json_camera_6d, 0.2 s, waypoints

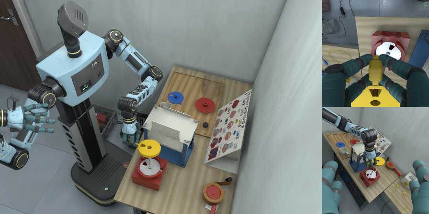R -422 39 1057, 84 0 54, 48 44 -76, 112, tips 19 -66 131, 19 66 131, -19 66 131, -19 -66 131. L -137 172 1370, 4 83 56, 31 -54 78, 6, tips 19 12 129, 19 -11 130, -19 -10 130, -19 11 130. Base. Camera 1480, 2 -62 -78
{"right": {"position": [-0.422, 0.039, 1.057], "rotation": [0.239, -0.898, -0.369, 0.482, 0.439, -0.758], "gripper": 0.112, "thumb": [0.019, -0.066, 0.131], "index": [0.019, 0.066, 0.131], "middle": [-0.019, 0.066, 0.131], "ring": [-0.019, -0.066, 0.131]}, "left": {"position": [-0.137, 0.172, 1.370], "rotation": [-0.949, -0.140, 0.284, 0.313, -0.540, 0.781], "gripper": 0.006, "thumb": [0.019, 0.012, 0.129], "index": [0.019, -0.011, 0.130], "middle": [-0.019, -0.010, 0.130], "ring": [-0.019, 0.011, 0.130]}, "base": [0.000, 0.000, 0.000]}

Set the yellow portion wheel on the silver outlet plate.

{"right": {"position": [-0.421, 0.039, 1.057], "rotation": [0.237, -0.896, -0.375, 0.486, 0.444, -0.753], "gripper": 0.112, "thumb": [0.019, -0.066, 0.131], "index": [0.019, 0.066, 0.131], "middle": [-0.019, 0.066, 0.131], "ring": [-0.019, -0.066, 0.131]}, "left": {"position": [-0.137, 0.181, 1.383], "rotation": [-0.947, -0.142, 0.288, 0.319, -0.528, 0.787], "gripper": 0.000, "thumb": [0.019, -0.007, 0.120], "index": [0.019, 0.021, 0.109], "middle": [-0.019, 0.026, 0.104], "ring": [-0.019, -0.024, 0.103]}, "base": [0.000, 0.001, 0.000]}
